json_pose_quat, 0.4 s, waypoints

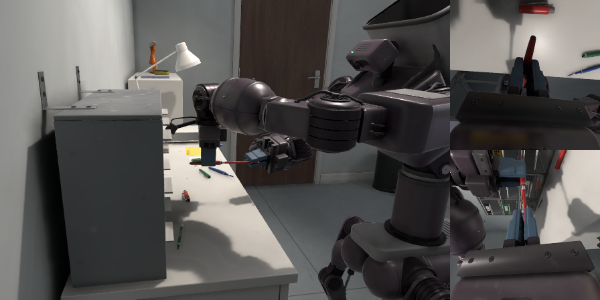R 663 64 111, 96 27 -10, -2 -26 -96, 5. L 786 67 113, 0 0 -100, -9 -100 0, 10. Camera 911 946 392, -18 -95 -27, -98 18 2
{"right": {"position": [0.663, 0.064, 0.111], "rotation": [0.481, -0.642, 0.370, -0.469], "gripper": 0.005}, "left": {"position": [0.786, 0.067, 0.113], "rotation": [0.001, 0.999, -0.043, 0.001], "gripper": 0.010}}

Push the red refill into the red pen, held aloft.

{"right": {"position": [0.709, 0.060, 0.111], "gripper": 0.000}, "left": {"gripper": 0.000}}
